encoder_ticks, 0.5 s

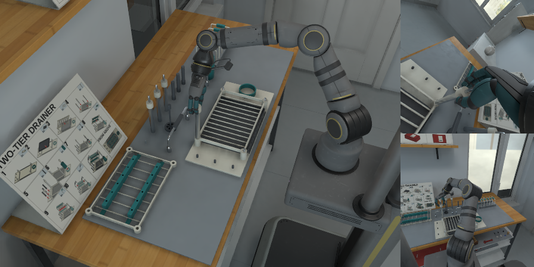R joints 42 42 54 79 3 69 -85, 520 49 201, 1 -1 -100, 7 100 -1, 25, tips 13 20 105, 20 57 106, 6 58 106. Torso joints 576. Base. Camera 156 947 1141, 25 -63 -74, -93 -37 0
2526,2528,2664,2943,2087,2828,1078,25,13,20,105,20,57,106,6,58,106,576,0,0,2048

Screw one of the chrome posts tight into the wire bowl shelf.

2462,2610,2664,2817,2033,2979,972,5,13,27,104,19,49,105,6,52,105,576,0,0,2048
